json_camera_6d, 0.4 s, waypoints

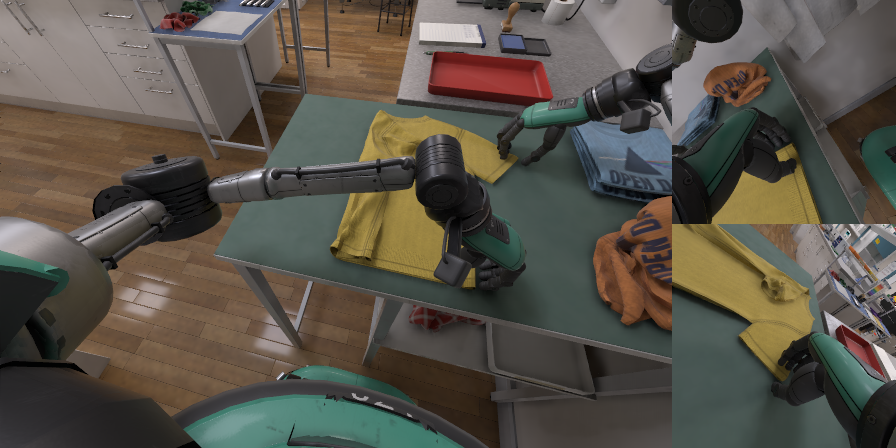R 386 -145 579, 0 56 83, -85 -44 29, 28, tips 15 26 125, 21 68 125, 4 69 125, -13 69 122, -28 71 109. L 212 85 424, 2 57 82, -98 -16 14, 28, tips 14 -25 125, 21 -68 126, 4 -69 126, -12 -69 122, -28 -71 109. Base. Head 15 50. Camera 1317, -2 -57 -82
{"right": {"position": [0.386, -0.145, 0.579], "rotation": [-0.531, 0.703, -0.474, -0.848, -0.441, 0.295], "gripper": 0.028, "thumb": [0.015, 0.026, 0.125], "index": [0.021, 0.068, 0.125], "middle": [0.004, 0.069, 0.125], "ring": [-0.013, 0.069, 0.122], "little": [-0.028, 0.071, 0.109]}, "left": {"position": [0.212, 0.085, 0.424], "rotation": [-0.210, 0.803, -0.558, -0.978, -0.162, 0.135], "gripper": 0.028, "thumb": [0.014, -0.025, 0.125], "index": [0.021, -0.068, 0.126], "middle": [0.004, -0.069, 0.126], "ring": [-0.012, -0.069, 0.122], "little": [-0.028, -0.071, 0.109]}, "base": [0.000, 0.000, 0.000], "head": [0.263, 0.872]}

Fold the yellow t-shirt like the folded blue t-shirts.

{"right": {"position": [0.385, -0.144, 0.583], "rotation": [-0.530, 0.701, -0.477, -0.848, -0.442, 0.294], "gripper": 0.008, "thumb": [0.017, 0.043, 0.120], "index": [0.021, 0.060, 0.123], "middle": [0.004, 0.064, 0.124], "ring": [-0.013, 0.063, 0.122], "little": [-0.028, 0.065, 0.109]}, "left": {"position": [0.211, 0.085, 0.427], "rotation": [-0.210, 0.802, -0.559, -0.978, -0.160, 0.137], "gripper": 0.022, "thumb": [0.015, -0.028, 0.125], "index": [0.021, -0.064, 0.125], "middle": [0.004, -0.066, 0.126], "ring": [-0.012, -0.062, 0.122], "little": [-0.027, -0.063, 0.110]}, "base": [0.000, 0.000, 0.000], "head": [0.263, 0.872]}
